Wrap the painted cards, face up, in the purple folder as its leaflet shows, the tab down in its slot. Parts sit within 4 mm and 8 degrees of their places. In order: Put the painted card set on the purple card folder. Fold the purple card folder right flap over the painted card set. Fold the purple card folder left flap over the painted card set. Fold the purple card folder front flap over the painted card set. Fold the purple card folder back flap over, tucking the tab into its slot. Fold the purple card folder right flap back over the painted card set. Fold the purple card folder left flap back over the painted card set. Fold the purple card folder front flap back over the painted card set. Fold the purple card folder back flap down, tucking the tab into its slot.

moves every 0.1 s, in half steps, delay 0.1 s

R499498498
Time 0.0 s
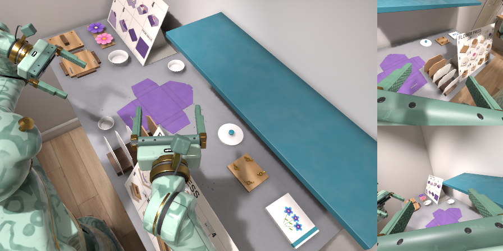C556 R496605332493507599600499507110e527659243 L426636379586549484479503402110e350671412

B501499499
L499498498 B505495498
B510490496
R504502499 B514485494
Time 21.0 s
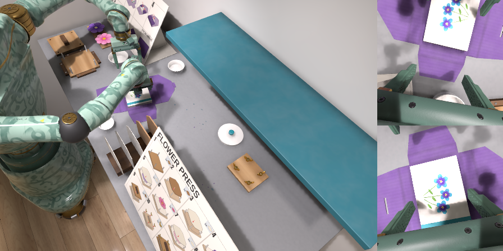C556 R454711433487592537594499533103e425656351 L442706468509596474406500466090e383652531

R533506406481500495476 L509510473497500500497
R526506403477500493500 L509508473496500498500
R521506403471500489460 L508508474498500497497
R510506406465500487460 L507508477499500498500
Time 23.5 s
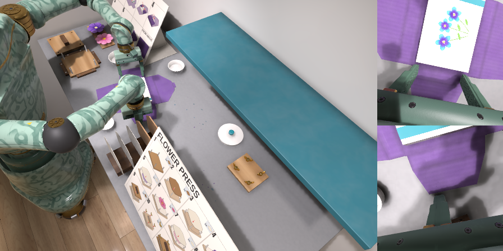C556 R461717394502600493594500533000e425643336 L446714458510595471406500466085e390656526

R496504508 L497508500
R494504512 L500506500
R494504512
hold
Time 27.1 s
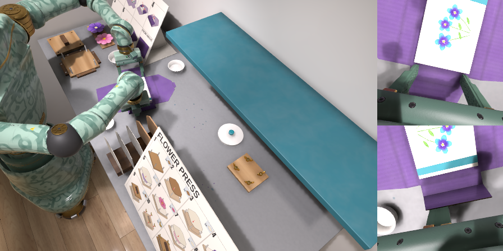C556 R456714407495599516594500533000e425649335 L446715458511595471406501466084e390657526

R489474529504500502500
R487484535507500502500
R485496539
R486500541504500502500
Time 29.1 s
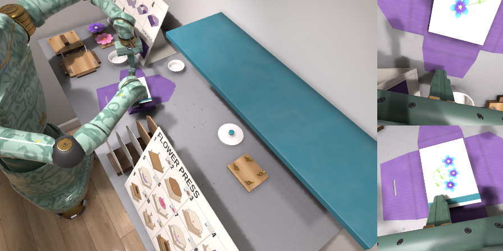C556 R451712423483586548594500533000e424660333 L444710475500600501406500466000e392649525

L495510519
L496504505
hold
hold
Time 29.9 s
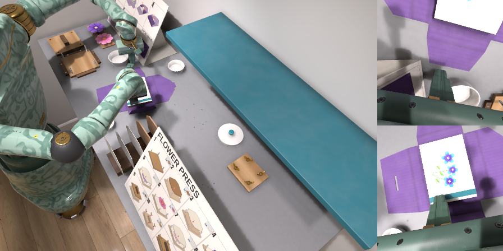C556 R451706419488593536594500533000e425652335 L444710478498600505406500466012e393648524

R525482428456500486500 L506510417452500481540e479532516
R525502428463500488500 L510512419461500485532
R518524445473500491500 L507516447475500491500
R508538474482500494500 L501516482
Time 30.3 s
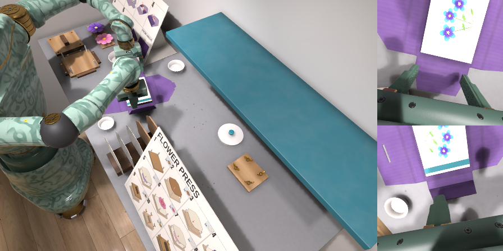C556 R456703405498600505594500533000e425639338 L446712461509596475406500466084e390654527

R497548500 L499514498
R494550515500500500500 L498512501
R494540518504500502500 L499508498
R494526518506500501500 L499506498
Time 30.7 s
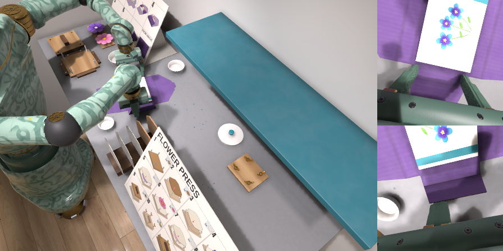C556 R457713403500600498594500533000e425643341 L446715459511595471406500466084e390657527

R494516512
R496510508
R496504508
R497502510
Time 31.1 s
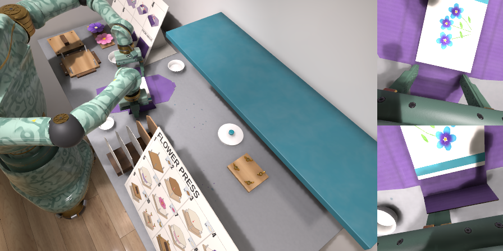C556 R456717406500600500594500533000e425647342 L446715459511595471406501466084e390657527

R498502507
L499506498
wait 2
R496500505
R498498507
R496494508504500502500 L499508498
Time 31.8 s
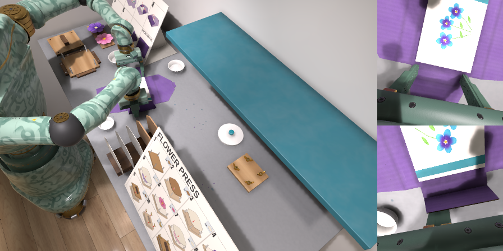C556 R455717407500600500594500533000e425646343 L446715459511595471406501466084e390657527

R496490508507500502500
R497490510514498505500
R496490511518498506500
R494488512521500507500
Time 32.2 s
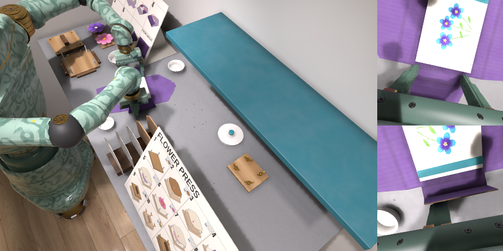C556 R455715407498600504594500533000e425647341 L446715459511595471406501466084e390657527

R494488515521500507500
R495492514518500506500
R495492514518500506500
R494492515515500506500
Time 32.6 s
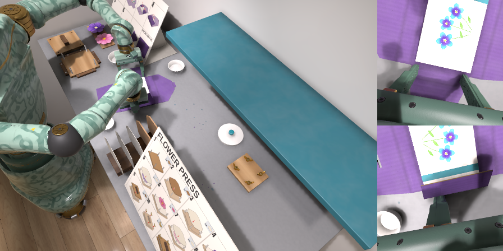C556 R454713410494598518594500533000e425650336 L446715459511595471406501466084e390657527

R494494518514500505500
R493498521514500505500
R494498518512500503500
R496490508507500502500
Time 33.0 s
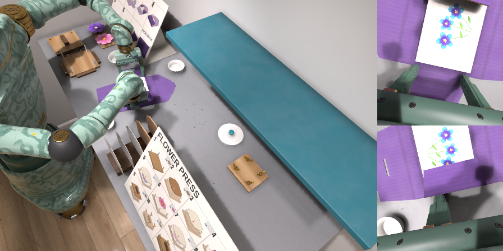C556 R453712414490595529594500533000e425653334 L446715459511595471406501466084e390657527

R499480498498500501500
R500476503493500498500
R496480511493500498500
R492488522
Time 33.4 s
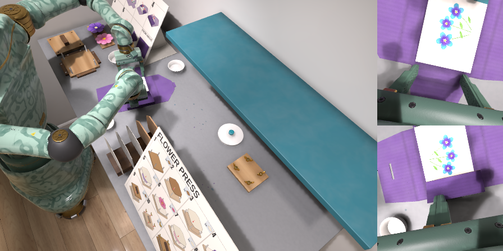C556 R453709415490595529594500533000e425651335 L446715459511595471406501466084e390657527

R491498530503500500500
R490502533508500501500
R489504529511500504500
R492506519512500506500
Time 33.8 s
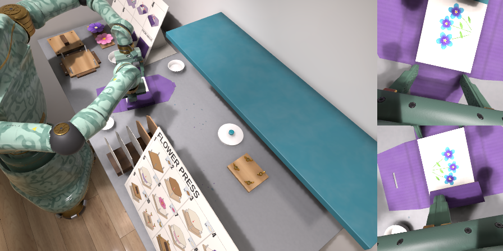C556 R451707421490595531594500533000e425651339 L446715459511595471406501466084e390657527

R498508507514500505500
R500512497521500507500
R501512494527500509500 L499504498
R502510496518500506500 L499492498
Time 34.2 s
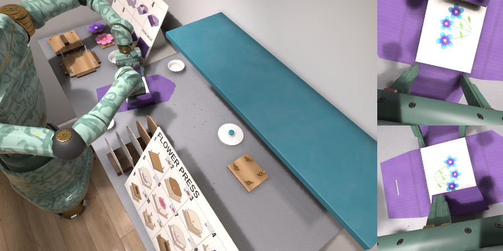C556 R450709423485590541594500533000e425657336 L446715459511595471406501466084e390657527

R502508499 L498478504501500502466
R500504500 L492470539515500506500
R499506498 L488476573533500513460
R499506498500500500500 L491488583546500517460
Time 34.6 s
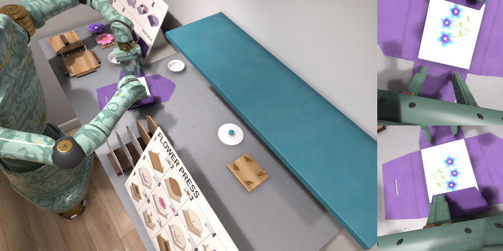C556 R450711423483586549594500533000e424661333 L445711463509597476406500466050e389654527

L494496581549500517476
L494506561533500513500
L491514537
L494510518
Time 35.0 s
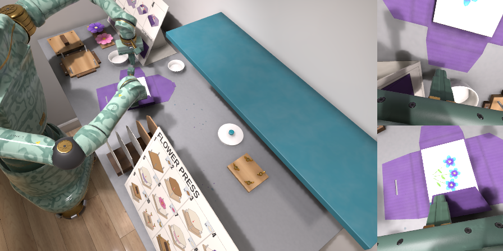C556 R450711423483585549594500533000e424661332 L444711479498600505406500466000e392648525

hold
L500500500
hold
hold
hold
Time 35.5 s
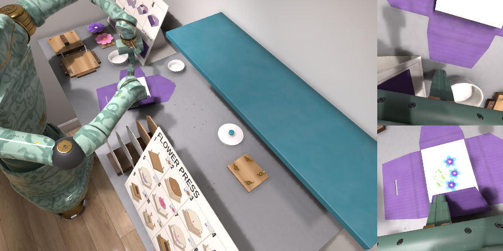C556 R450711423483585549594500533000e424661332 L443712481497600506406500466000e391648526

R497508500 L500510500
R497510500 L500518497
L502518496
L504516495
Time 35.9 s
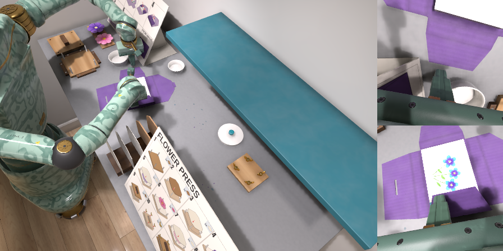C556 R450711423483585549594500533000e424661332 L443715481497600506406500466000e391649526

L502510493
L501504492
L503502490
R498510501 L504502489
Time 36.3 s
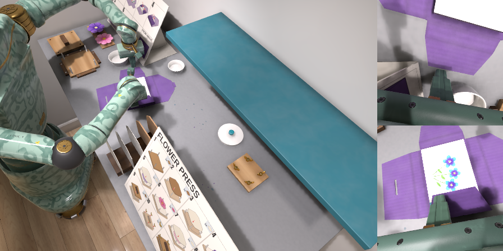C556 R450711423483586549594499533000e424661332 L444716480497600507406500465000e393650525

hold
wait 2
L501500494
L500498497
L500494497
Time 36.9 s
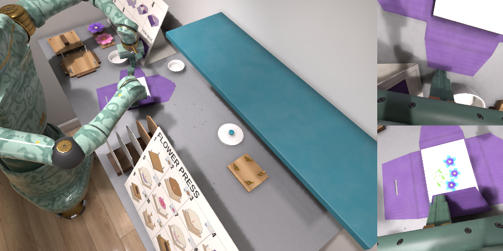C556 R450711423483586549594500533000e424661332 L444716479497600507406500465000e393650524

L502490496
L501486494
L502480493
L503476490
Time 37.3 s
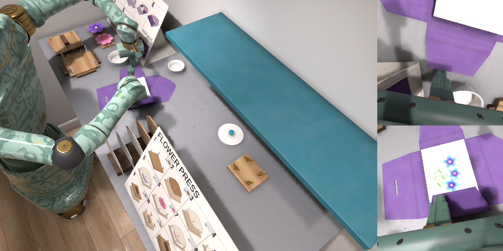C556 R450711423483586549594500533000e424661332 L444714479497600507406500465000e393649524

L505472486
L506474482503502500500
L509476475507502502500
L513482467511500504500
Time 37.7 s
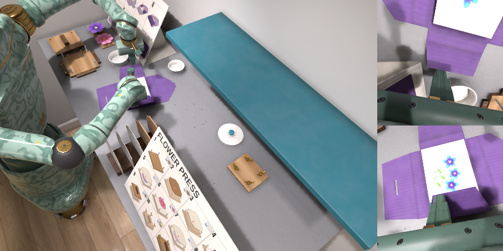C556 R450711423483586549594500533000e424661332 L445708476497600509406500466000e395647523

L515490463514498505500
L513508467510500503500
L510526477500500500500
L504538489485500494500
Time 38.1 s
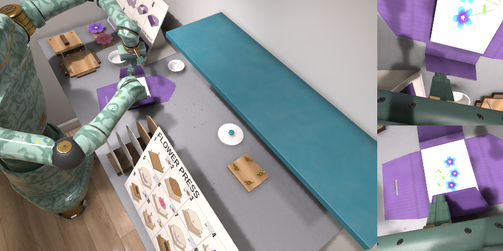C556 R450711423483585549594500533000e424661332 L447708469494598516406500466000e403644514

L500540497473500491500
L498538501477500493500
L502524499486500495500
L502508493495500496500
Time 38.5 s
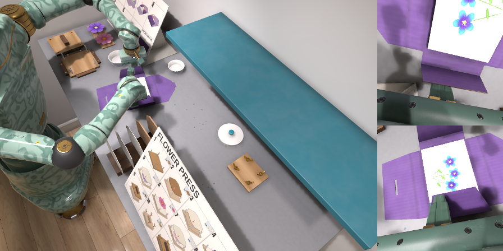C556 R450711423483585549594500533000e424661332 L448716468499600501406500466000e399651519

L502502493
L502500493
hold
hold
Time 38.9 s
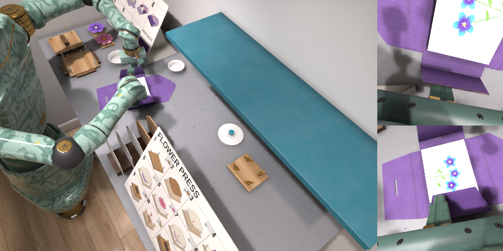C556 R450711423483586549594500533000e424661332 L448716467500600500406500466000e399652519

hold
L501496494
L501494494496500498500
L501492494493500498500
L502490493486502495500
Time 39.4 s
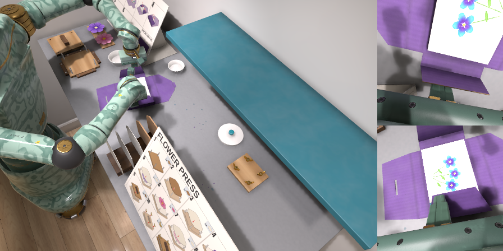C556 R450711423483586549594500533000e424661332 L448716467501600500406501465000e399652520

L503488490482502494500
L501488489481500495500
L503490488481500495500
L506492488482500494500
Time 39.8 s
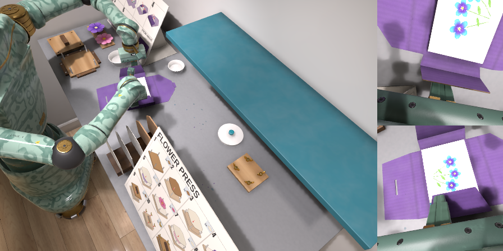C556 R450711423483586549594500533000e424661332 L449713466504599488406500466000e395654523

L506492488482500494500
L505492484485500494500
L505494484486500495500
L505496486486500495500
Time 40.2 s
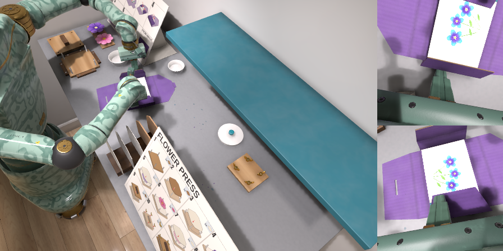C556 R450711423483585549594500533000e424661332 L450712463509597476406500466000e392656525

L506496488488500494500
L502490493
L500482497501500502500
L502478493505500504500
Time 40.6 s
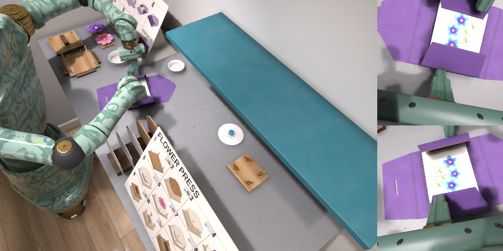C556 R450711423483585549594500533000e424661332 L451710460512594468406501466000e390657526

L506480485507500502500
L510488477
L512500470497500500500
L511504469490500497500
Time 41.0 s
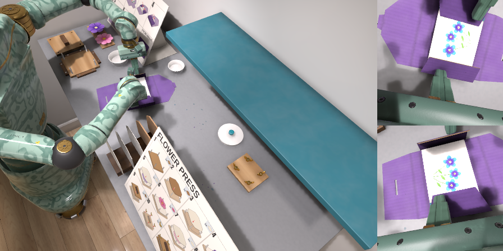C556 R450711423483585549594500533000e424661332 L452706457510595472406500466000e394655523

L511504471489500496500
L506506482489500496500
L502508493489500496500
L500506500497500500500
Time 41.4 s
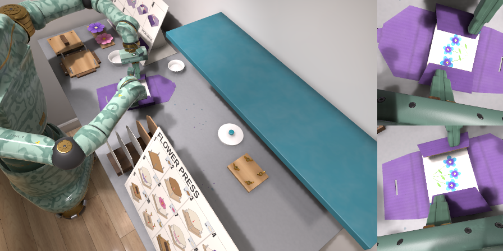C556 R450711423483585549594500533000e424661332 L454707451512593465406500466000e396657522

L498504501508500504500
L500504500519500505500
L498504501525496509520
L492502496520482512500
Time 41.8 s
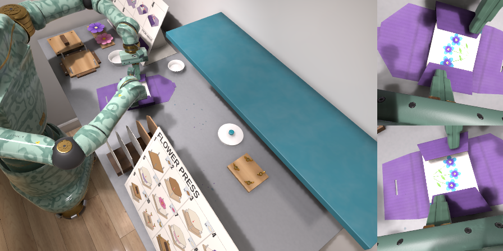C556 R450711423483585549594500533000e424661332 L454708451511595470406500466000e398657520

L489500489510466513533
L488498481501448512500
L493496478497434512525
L498494471495428516500
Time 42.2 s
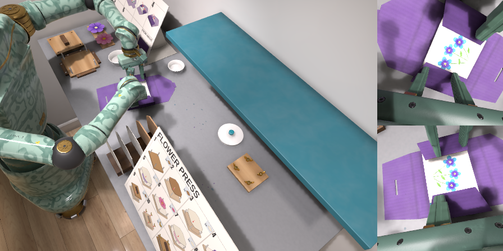C556 R450711423483585549594500533000e424661332 L452708449508598481418495443045e402655516

L507494469495422516520
L518494471494420515500
L526494475494422515509
L531496484497426515500
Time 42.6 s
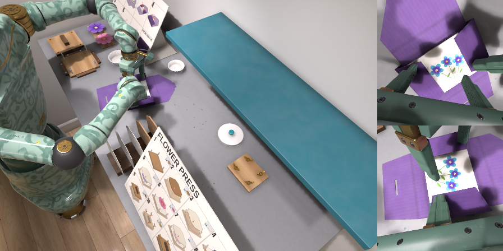C556 R450711423483585549594500533000e424661332 L453707443507598481464484408091e406657511

L534498491501430514500
L530502499504440512500
L524506504509452511500
L516512505517470509500
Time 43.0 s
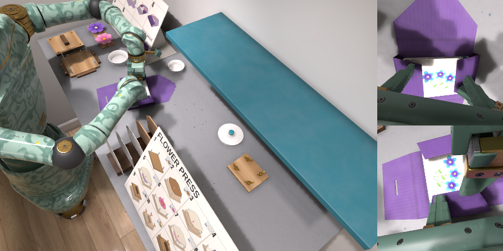C556 R450711423483585549594500533000e424661332 L460707440506599484518483403100e411658504

L510516503522484508500
L504518502516492505500
L501516502511498501500
L500510500506500501500
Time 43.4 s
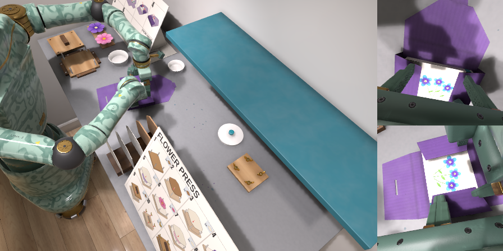C556 R450711423483585549594500533000e424661332 L463710441501600498534497406100e415656497

L500508500
L500508500
hold
hold
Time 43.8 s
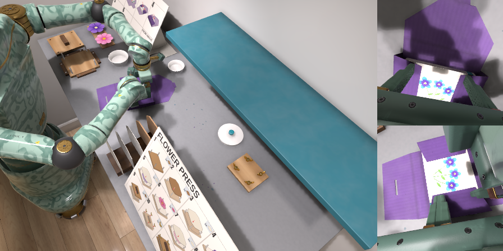C556 R450711423483585549594500533000e424661332 L463711441500600500534500406100e415657496

R497494500
R495476496498504501500
R479466483498520501500
R459472466495538504500
R442486459493552511500
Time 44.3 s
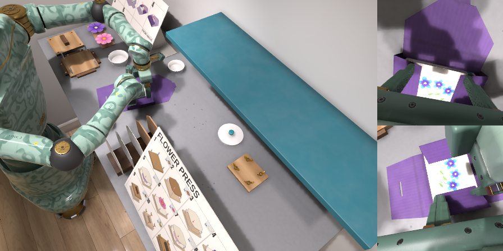C556 R448707421486586549596501527000e424659329 L463711441500600500534500406100e415657496

R434498460492562516500
R432504472490568523500
R435506485488570530500
R438506492489568534500e498514504
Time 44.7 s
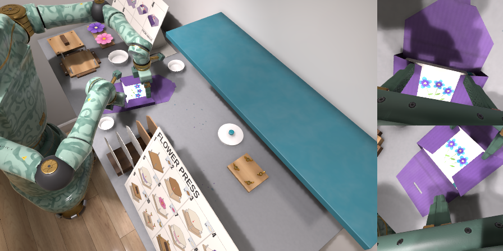C556 R434705413499588547597512481000e421658316 L463711441500600500534500406100e415657496

R439506494490568536500
R442510494489564534500
R446514496487558533500
R456520496486550531500
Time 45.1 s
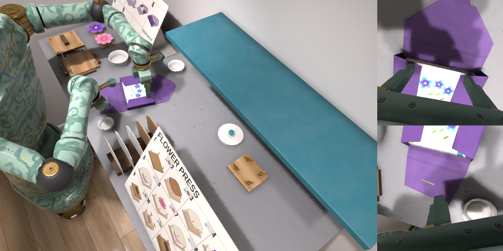C556 R421707411498592540569530435000e420661317 L463711441500600500534500406100e415656496

R466524496487542528500
R475522497490532523500
R482516499492522516500
R490508500496512508500
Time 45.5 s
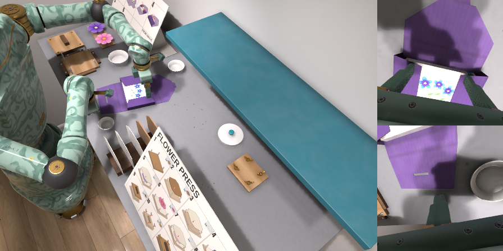C556 R413711411491594533537534414000e421666320 L463711441500600500534500406100e415656496

hold
hold
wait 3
R502500499
hold
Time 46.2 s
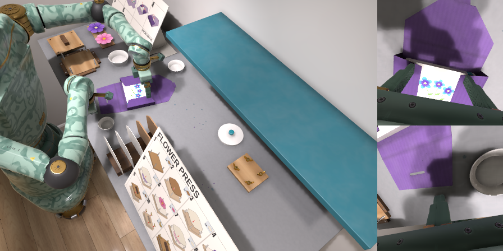C556 R412712411489594532531534411000e421667321 L463711441500600500534500406100e415656496

hold
hold
R504508505
R508514507498502501500
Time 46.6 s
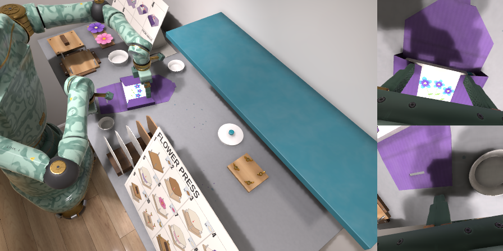C556 R412713410489594532531534411000e421667321 L463711441500600500534500406100e415656496

R506514505
R505514504
R508510504
R510504503
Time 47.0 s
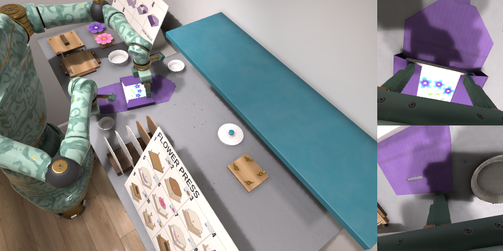C556 R413716411489594532530534411000e421669322 L463711441500600500534500406100e415656496

R511502504502500499500
R511502504
R508500504
R510500503
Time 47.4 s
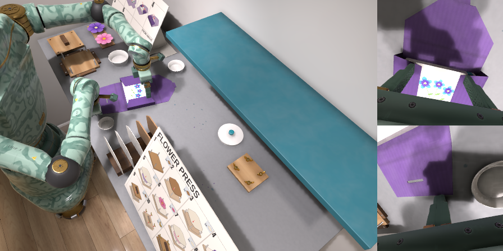C556 R415716412488594532530534411000e421669322 L463711441501600500534500406100e415656496

R508498504
R507496502
R507494502
R507492502
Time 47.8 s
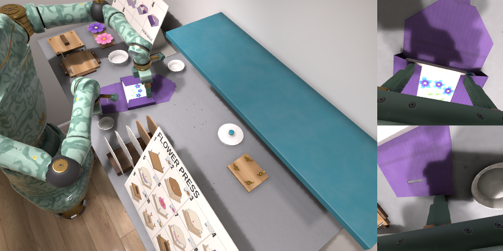C556 R415716412488594532530534411000e421669322 L463711441501600500535500406100e415656496

R505488504
R505484504
R507478502502502496500
R508476504502502493500
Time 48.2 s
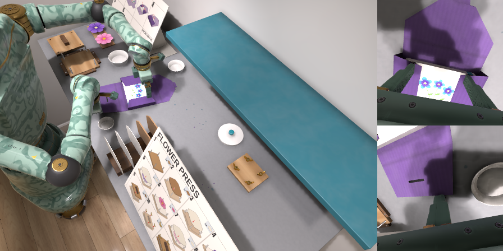C556 R415713412489594532530534411000e421667322 L463711441501600500535500406100e415656496

R509470505506504485500
R512466506508508478500
R515462506510510474500
R519462508511510471500
